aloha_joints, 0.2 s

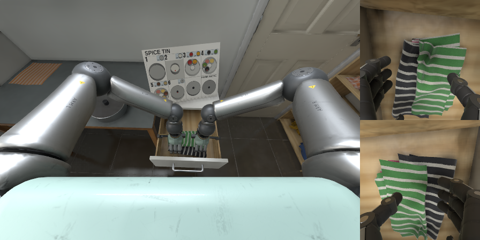R joints 84 25 -124 113 -57 -22 -4, 394 -119 669, 7 0 -100, -100 3 -7, 59, tips 0 -39 145, 23 37 146, 0 38 146, -23 37 146. L joints 85 9 -123 104 -58 -15 1, 396 24 670, 4 0 -100, 100 -3 4, 94, tips 0 56 145, 23 -56 147, 0 -56 147, -23 -56 147. Torso joints 663. Base. Head 0 58. Camera 124 -1 1375, 53 0 -85, 0 -100 0
[1.484, 0.151, -2.143, 1.816, -1.018, -0.264, 0.025, 0.75, 0.000, 0.056, 0.145, 0.023, -0.056, 0.147, 0.000, -0.056, 0.147, -0.023, -0.056, 0.147, 1.472, 0.438, -2.160, 1.973, -1.001, -0.386, -0.076, 0.47, 0.000, -0.039, 0.145, 0.023, 0.037, 0.146, 0.000, 0.038, 0.146, -0.023, 0.037, 0.146, 0.663, 0.000, 0.000, 0.000, 0.000, 1.012]

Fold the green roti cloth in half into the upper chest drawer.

[1.512, 0.158, -2.121, 1.832, -1.046, -0.229, 0.036, 0.92, 0.000, 0.070, 0.145, 0.023, -0.067, 0.147, 0.000, -0.067, 0.147, -0.023, -0.067, 0.147, 1.510, 0.452, -2.134, 1.999, -1.037, -0.336, -0.057, 0.47, 0.000, -0.040, 0.145, 0.023, 0.038, 0.146, 0.000, 0.038, 0.146, -0.023, 0.038, 0.146, 0.663, 0.000, 0.000, 0.000, 0.002, 1.012]
